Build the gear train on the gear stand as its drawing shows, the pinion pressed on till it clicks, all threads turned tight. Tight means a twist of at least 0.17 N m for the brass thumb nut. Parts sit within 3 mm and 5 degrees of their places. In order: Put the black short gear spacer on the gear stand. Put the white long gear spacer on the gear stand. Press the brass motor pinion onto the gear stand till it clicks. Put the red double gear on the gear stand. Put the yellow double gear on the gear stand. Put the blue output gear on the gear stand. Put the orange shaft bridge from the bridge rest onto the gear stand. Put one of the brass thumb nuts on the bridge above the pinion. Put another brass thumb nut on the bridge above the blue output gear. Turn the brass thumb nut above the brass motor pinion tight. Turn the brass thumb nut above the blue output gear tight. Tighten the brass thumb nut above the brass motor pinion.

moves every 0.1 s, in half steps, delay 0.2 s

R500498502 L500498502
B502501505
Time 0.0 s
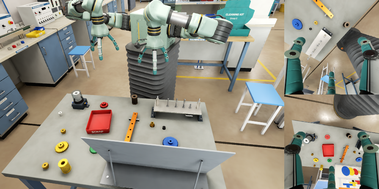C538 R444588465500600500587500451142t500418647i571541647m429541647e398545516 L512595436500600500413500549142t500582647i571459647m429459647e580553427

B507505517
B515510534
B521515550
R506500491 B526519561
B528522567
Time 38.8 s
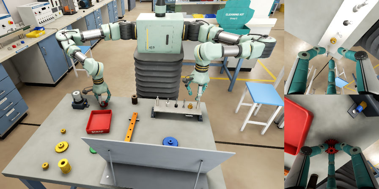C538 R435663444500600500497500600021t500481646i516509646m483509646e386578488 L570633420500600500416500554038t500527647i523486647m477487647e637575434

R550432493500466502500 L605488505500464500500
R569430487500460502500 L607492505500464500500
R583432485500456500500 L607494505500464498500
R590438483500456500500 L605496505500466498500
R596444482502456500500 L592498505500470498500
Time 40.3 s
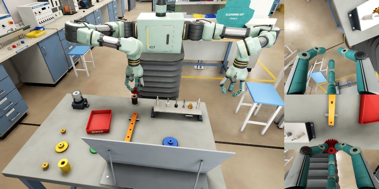C538 R490630434499600500418499558021t500481646i516509646m483509646e421556447 L613630422500600500400500506038t500527647i523486647m477487647e664574470

R604476481500454498500
R604480481500454500500
R604482481500456500500
R605486483500456500500
R607488483500456498500
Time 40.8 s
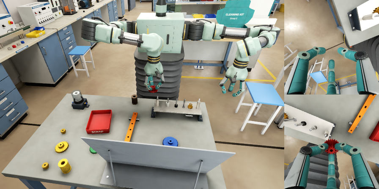C538 R514625429499600500403499525021t500481646i516509646m483509646e444551436 L613630422500600500400500507038t500527647i523486647m477487647e664574470

R606492481500456498500
R606498481500456498500
R604508481500456498500
R600518482500456498500
R583530485500462498500
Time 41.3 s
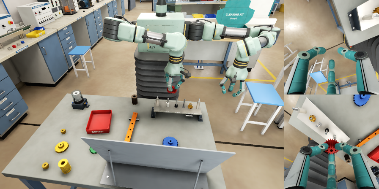C538 R539624424499600501400499491021t500481646i516509646m483509646e469550432 L613630422500600500400500507038t500527647i523486647m477487647e664574470

R561538491498468498500
R534538496498476498500
R514528499498484498500
R502516502500492500500t500509496i492493496m510496496
hold
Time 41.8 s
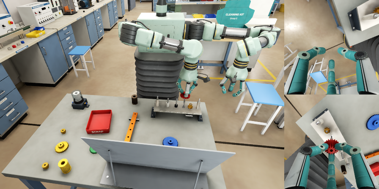C538 R555631421499600500406500465021t500481646i516509646m483509646e487555432 L613630422500600500400500507038t500527647i523486647m477487647e664574470

hold
hold
Rt500508496i490493495m509495496
hold
R496496503 L496496503
R494496503 L494496503
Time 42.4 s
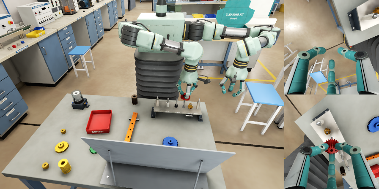C538 R555633421499600500407499463021t500482646i516509647m484510646e488557432 L613630422500600500400500507038t500527647i523486647m477487647e664574470

hold
hold
hold
R498502500500492498500
R498504500498486498500
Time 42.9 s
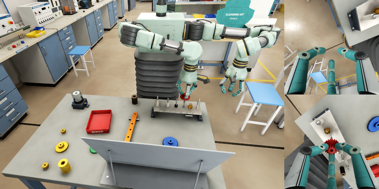C538 R555633421499600500407499463021t500482646i516509647m484510646e487556431 L612630422500600500400500507038t500527647i523486647m477487647e664574470

R498508500498482498500
R498508500500482498500
R498508502500488500500
R498508502500494500500
R498510502
